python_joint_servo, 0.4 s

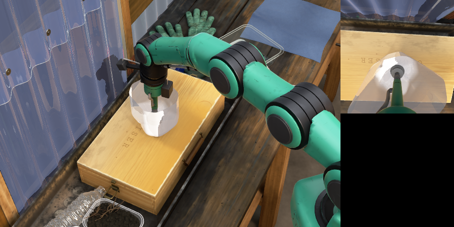R joints 69 80 0 44 0 54 -31, 281 -570 95, 2 -5 -100, -61 -79 3, 0. Torso joints 894. Camera 501 442 1276, -17 -65 -74, -96 29 -3
arm.servo_j([1.199, 1.390, -0.002, 0.760, 0.002, 0.939, -0.546])
arm.gripper.move(0.000)
torso.move(0.894)

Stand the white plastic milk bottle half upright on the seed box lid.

arm.servo_j([1.198, 1.420, -0.008, 0.734, -0.005, 0.946, -0.540])
